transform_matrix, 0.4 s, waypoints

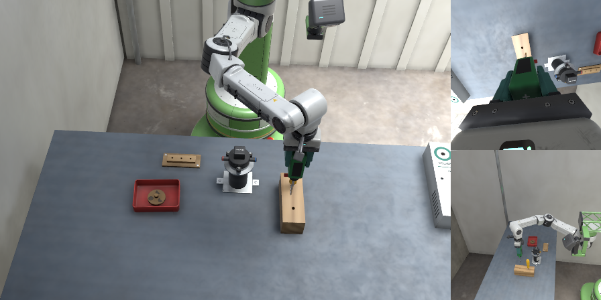R 897 130 1161, 0 0 -100, 0 -100 0, 46. Base. Camera 1807 -57 2344, -62 -1 -78, -4 100 2
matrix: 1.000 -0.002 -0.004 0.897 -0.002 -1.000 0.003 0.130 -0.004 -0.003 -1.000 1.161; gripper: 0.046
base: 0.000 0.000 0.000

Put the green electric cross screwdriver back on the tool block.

matrix: 1.000 0.006 -0.005 0.906 0.006 -1.000 0.001 0.146 -0.005 -0.001 -1.000 1.124; gripper: 0.036
